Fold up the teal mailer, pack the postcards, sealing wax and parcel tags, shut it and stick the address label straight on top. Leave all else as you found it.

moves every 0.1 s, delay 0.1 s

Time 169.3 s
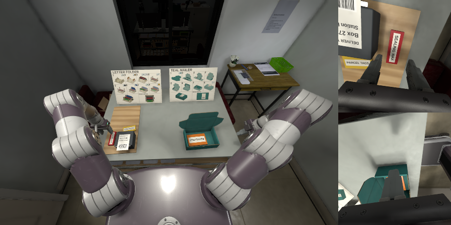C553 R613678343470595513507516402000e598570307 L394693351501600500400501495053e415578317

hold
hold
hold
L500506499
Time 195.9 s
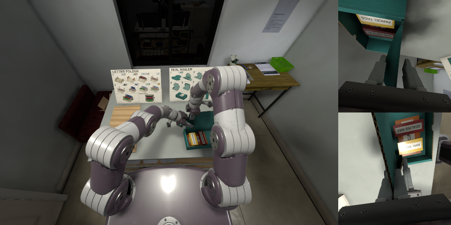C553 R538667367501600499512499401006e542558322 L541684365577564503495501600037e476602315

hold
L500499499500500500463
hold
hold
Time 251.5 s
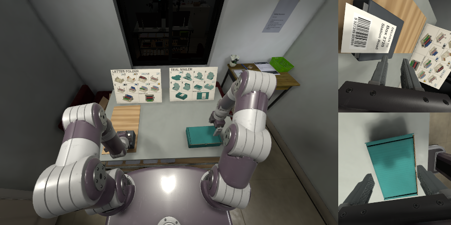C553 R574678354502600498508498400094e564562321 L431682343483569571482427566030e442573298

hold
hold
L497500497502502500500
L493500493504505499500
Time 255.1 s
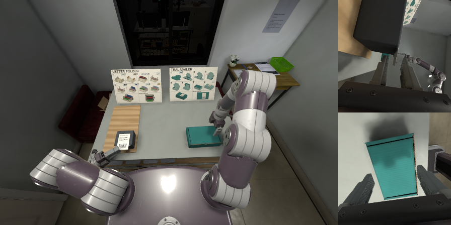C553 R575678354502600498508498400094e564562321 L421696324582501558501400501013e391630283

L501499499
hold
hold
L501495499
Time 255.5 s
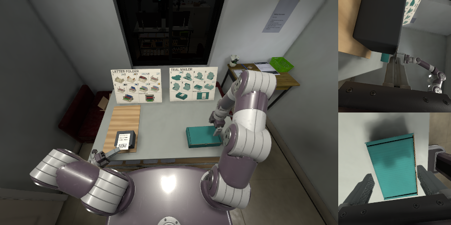C553 R575678354502600498508498400094e564562321 L421696324582501558501400501000e392630283

L501490499
L501482499
L503476499
L510475500
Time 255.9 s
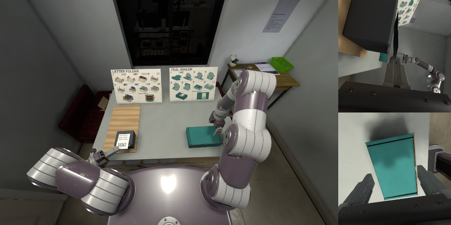C553 R575678354502600498508498400094e564562321 L421691324582502558501400502000e391625283

L520478501
L534486503500500500500
L546494505499500500500
L551499505
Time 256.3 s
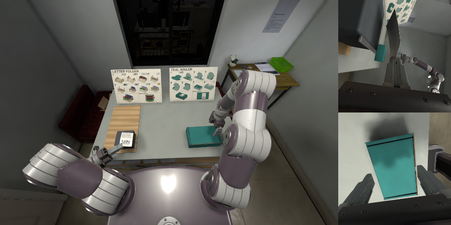C553 R575678354502600498508498400094e564562321 L432683326581502558501400502000e394615285

L552500505499500499500
L552500505
L553500505499500500500
L553500505498500500500
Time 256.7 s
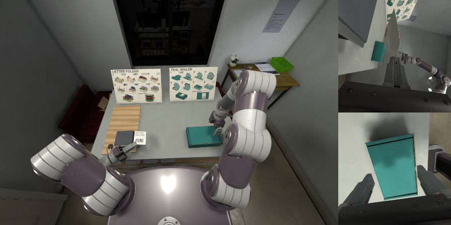C553 R574678354502600498508498400094e564562321 L453683328581502558500400504000e403613293

L552500505
L552501505499500500500
L552501505499500500500
L552500505
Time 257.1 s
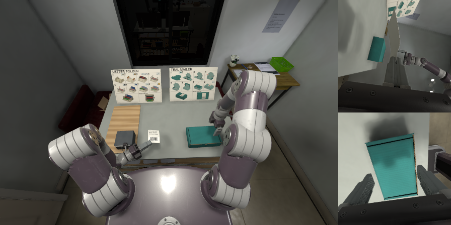C553 R574678354502600498508498400094e564562321 L476684331582504558501400506000e418614305

L552500505499499500500
L553501504498499500500
L553501504
L552501504499500499500
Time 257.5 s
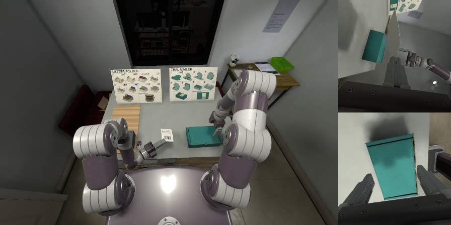C553 R574678354502600498508498400094e564562321 L497684333581506558501400509000e444614315

L552500505499500499500
L552500505
L553500505499499500500
L552501505498499499500
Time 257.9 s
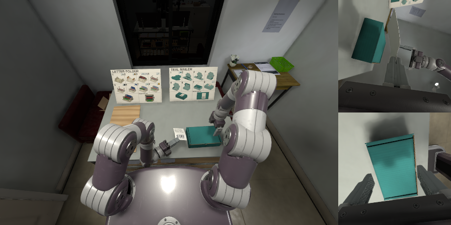C553 R574678354502600498508498400094e563562321 L519685336581506558500401510000e473614313

L552501505
L551501504498500500500
L551500505498500500500
L551501505498500500500
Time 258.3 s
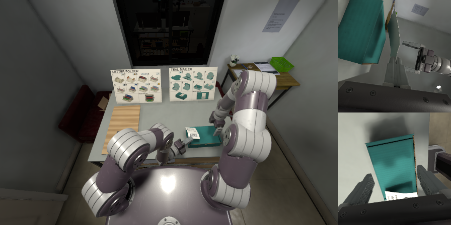C553 R574678354501600498508498400094e563562321 L541686338581507558500401513000e492613306

L549501505
L537501503499500500500
L524500502
L512499500499500500500
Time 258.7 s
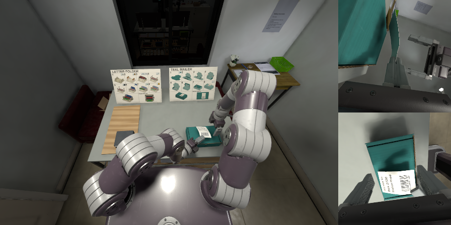C553 R574678354501600498508498400094e563562321 L559687341581508558500401514000e502614300

hold
hold
hold
hold
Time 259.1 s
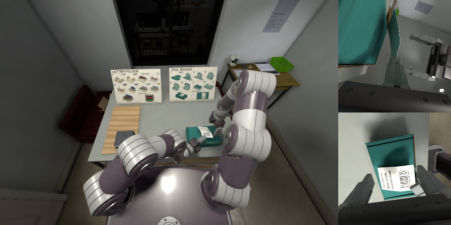C553 R574678354501600498508498400094e563562321 L561687341581509558500401515000e503614299

hold
R499499499500500500460 L498502499
R498499500500500500460 L496506498498500500500
R495503503500500500460 L495511498496501500500
R490508507500500500460 L495514498493501499500
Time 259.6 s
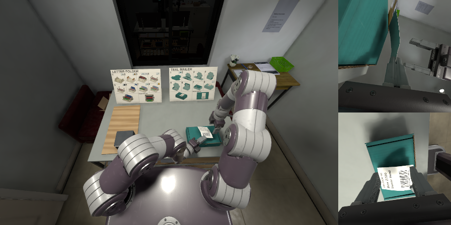C553 R574678354501600498508498400054e563562321 L560688340581509558500401516000e503615300

R483517513 L496515498490501499500
R477523518500500500486 L498512498488500499500
R475528519 L499509499490500500500
R479529516 L499505499494500500500
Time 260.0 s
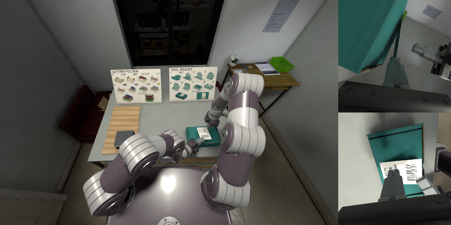C553 R568685359501600497508497400000e559568327 L559694340582516555499404529000e502617301

R487526509 L499502499497500500500
R495522502
R499516499
R499510499
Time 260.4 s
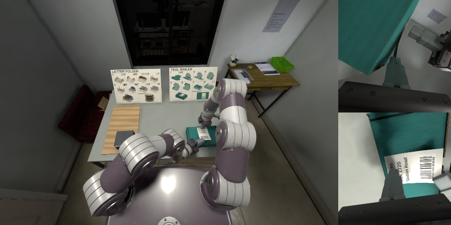C553 R562697364501600497508497400000e556579333 L559696340582519554499406535000e503617301

R499506499
R499505499
hold
hold
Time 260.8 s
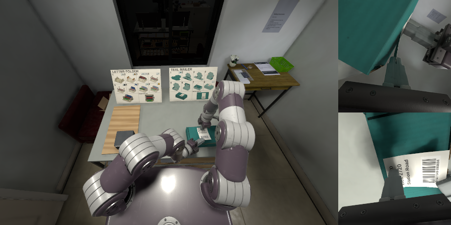C553 R562699365501600498508498400000e557581334 L559696341582519554499406535000e503617302

L499499499500500500510
L499499499500500500508
hold
hold
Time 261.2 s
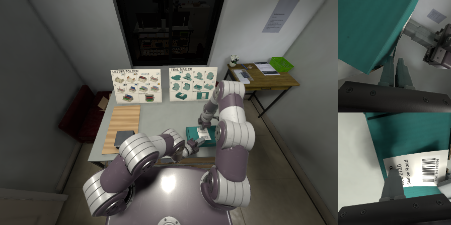C553 R562699365501600498508498400000e557581335 L559696340582519554499406535006e503617302

hold
hold
L498499500
L495499499
L489498499
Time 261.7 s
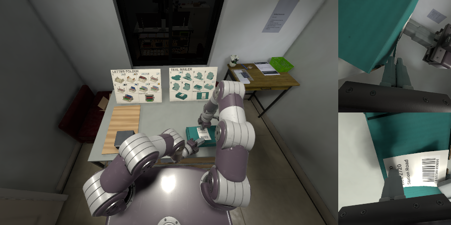C553 R562699365501600498508498400000e557581335 L559696340582519554499406535006e503617302

L483497499
R499502499 L479496499
R499498499 L476496499
R499493493 L472494501
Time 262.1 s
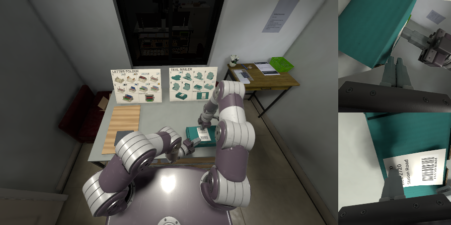C553 R562699365501600498508498400000e557581334 L552695340582519554499406535006e500616303

R500490482 L465489503
R501493474 L460486504
R501498472 L459484506
R500504479 L465486507
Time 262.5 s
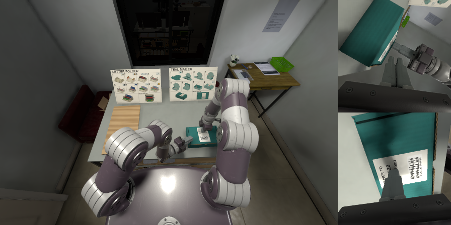C553 R563697357501600498508498400000e557576331 L537691341582520554499406535006e490611308

R500509489 L475490506
R500509496 L487495503
R500506499 L495498501
R500504499
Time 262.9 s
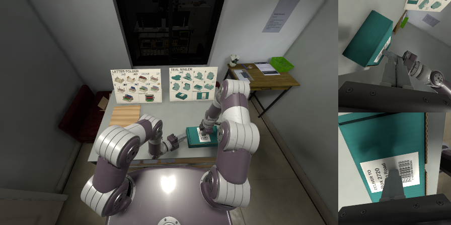C553 R563700353501600498508498400000e558577331 L528687343582519554499406535006e481607313

hold
R500502499
R500498499
R500494494
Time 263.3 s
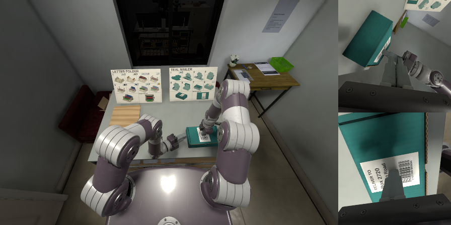C553 R563700353501600498508498400000e558577332 L528687344582519554499406535006e481607314

R501490485
R501492478
R500498477
R500505482
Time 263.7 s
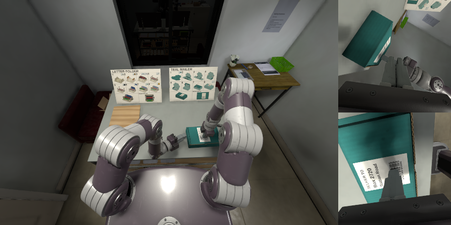C553 R564697347501600498508498400000e559574329 L528687343582519554499406535006e481607313

R500509491500500500500
R499508498
R499505500 L499499499
R499504499
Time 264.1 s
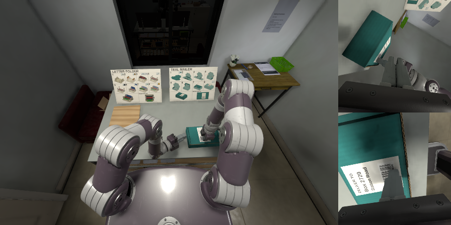C553 R564700344501600498508498400000e560576329 L528687343582519554499406535006e481607313

hold
hold
hold
hold
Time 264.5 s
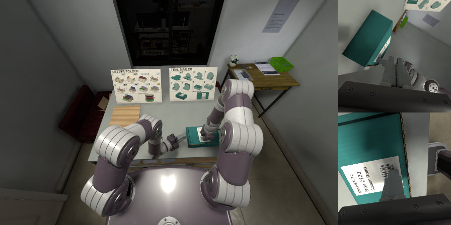C553 R564700344501600498508498400000e560576329 L528687344582519554499406535006e481607314

hold
R499497499 L497497500500500500513
R500489500500500500510 L494495501500500500540
R503475501500500500508 L489491503500500500540
R507465501500500500529 L485488503500500500540
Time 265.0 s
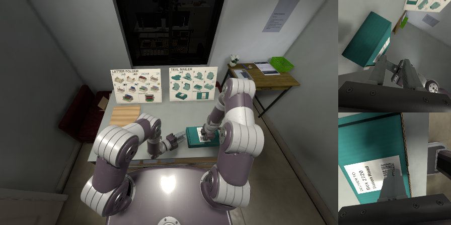C553 R564697344501600498508498400008e559574328 L526686344582520554499406535046e479606313

R518464505 L484486504501500500537
R528469509500500500539 L485487504501500500519
R535473511 L489490504
R537476512499500500526 L493493502
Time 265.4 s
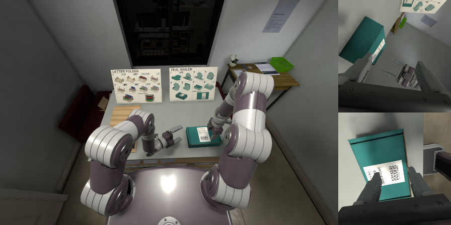C553 R573683347501600499508499400059e564564322 L520681346582519554499406535094e474601316

R536477511 L496497501
R533478510500500499509
R524483507 L499499499
R515489504
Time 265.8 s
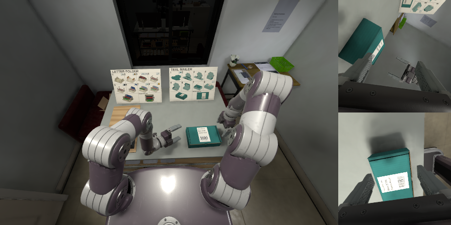C553 R588674351500600498508498400094e570560317 L519680346582519554499406535094e471600316

R507494502
hold
hold
hold
hold
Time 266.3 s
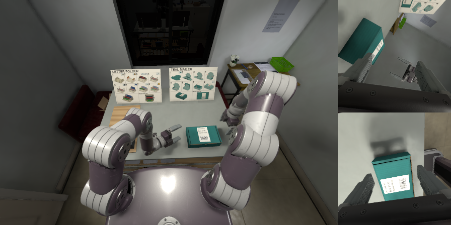C553 R591672352501600498508498400094e572559316 L519680346582519554499406535094e471600316

hold
hold
R498499499 L498499499
hold
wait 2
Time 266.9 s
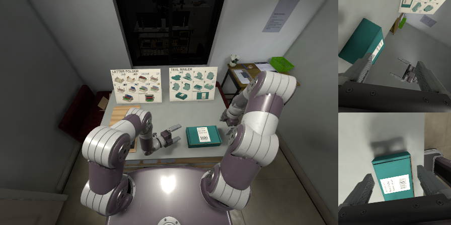C553 R590672352501600498508498400094e572559316 L519680346582519554499406535094e471600316

hold
hold
hold
hold
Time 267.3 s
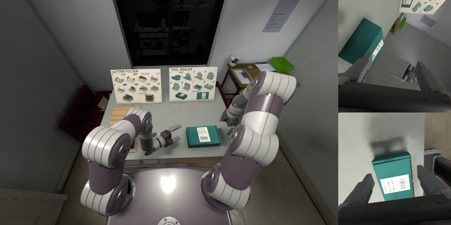C553 R590672352501600498508498400094e572559316 L519680346582519554499406535094e471600316

hold
hold
hold
hold
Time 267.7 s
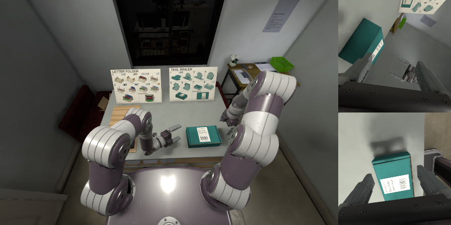C553 R590672352501600498508498400094e572559316 L519680346582519554499406535094e471600316

done
